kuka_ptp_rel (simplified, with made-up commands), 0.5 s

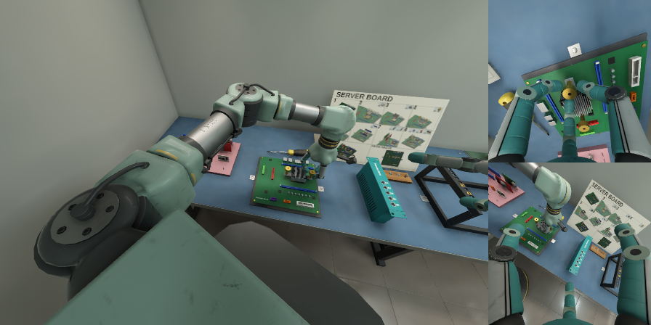R joints 78 47 -36 135 -133 107 -76, 456 -132 372, 60 54 -60, 60 -79 -11, 142, tips 0 -82 147, 71 41 147, -71 41 147. L joints 89 17 -100 76 120 -96 124, 571 78 68, 0 0 -100, -80 -61 0, 27, tips 0 22 146, 19 -11 147, -18 -11 146. Torso joints 362. Base. Head 38 48. Camera 89 47 575, 52 41 -75, 61 -79 0

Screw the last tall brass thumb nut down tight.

L: PTP_REL {A1 1.06, A2 -0.23, A3 -2.16, A4 0.11, A5 0.70, A6 1.97, A7 12.09}
L: GRIP(3.6)
L: SET_thumb({thumb_x 0.0, thumb_y -2.2, thumb_z 0.4})
L: SET_index({index_x -8.4, index_y 4.8, index_z 0.1})
L: SET_middle({middle_x 2.3, middle_y 2.6, middle_z 0.3})
